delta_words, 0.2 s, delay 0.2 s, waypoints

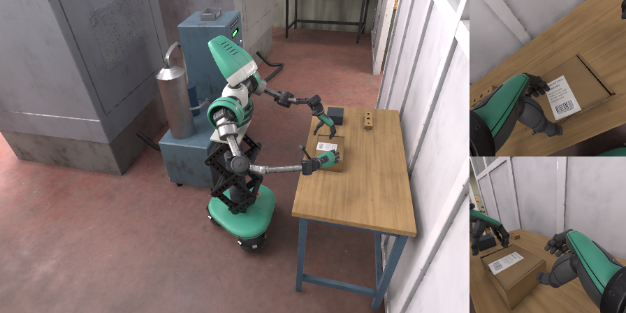R 397 1120 1331, 26 63 73, 91 -42 5, 50, tips 15 15 125, 21 79 126, 4 79 125, -12 80 122, -28 82 109. L 429 1148 1558, -18 98 -7, -94 -15 29, 78, tips 14 4 124, 21 -89 126, 4 -88 126, -12 -89 121, -27 -90 109. Base. Camera 1302, -6 63 78, 100 9 0

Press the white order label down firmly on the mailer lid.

R left 56 up 32 near 28 tipaway 0 open 1t501500500i500500500m500499500r500500500l500500500 L right 9 up 60 away 67 tipaway 0 close 7t501493501i500499500m500499500r500499500l500499500 B500500500
